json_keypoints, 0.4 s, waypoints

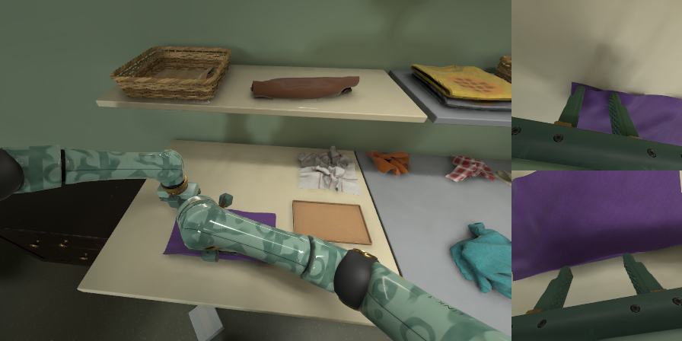R 344 123 882, 17 1 -99, 1 -100 0, 74. L 483 273 834, 1 0 -100, 0 -100 0, 35. Base. Head 6 46. Camera 136 8 1405, 69 7 -72, 10 -99 0
{"right": {"points": [323.9, 122.5, 999.8, 344.0, 170.1, 881.7, 344.9, 76.3, 881.4]}, "left": {"points": [482.3, 273.4, 953.9, 483.3, 245.2, 834.1, 483.3, 300.4, 833.8]}, "base": [0.0, 0.0, 0.000], "head": [0.101, 0.800]}

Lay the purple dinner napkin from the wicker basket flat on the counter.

{"right": {"points": [324.0, 122.7, 999.7, 344.1, 170.2, 881.6, 345.0, 76.5, 881.3]}, "left": {"points": [482.7, 276.0, 952.4, 483.7, 246.5, 832.5, 483.8, 304.7, 832.3]}}
